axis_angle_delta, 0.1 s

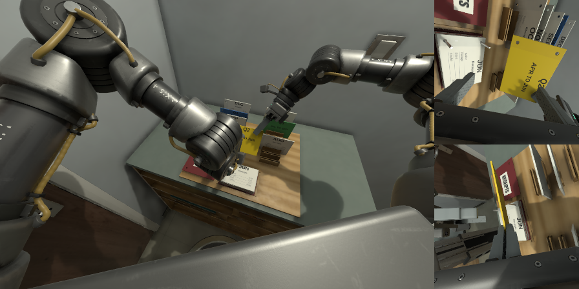R 480 -234 210, -20 62 -76, 73 -42 -54, 2. L 415 -140 187, 54 -47 -70, 61 -35 71, 110. Base. Camera 125 -14 611, 62 -11 -78, -18 -98 0

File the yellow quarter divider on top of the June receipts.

right position: -4.2 -0.4 -1.4; rotation: 0.50 0.87 0.00 9.0; gripper: 0.0
left position: -0.1 0.0 0.0; rotation: 0.77 -0.46 0.44 0.3
base: 0.0 0.0 0.0
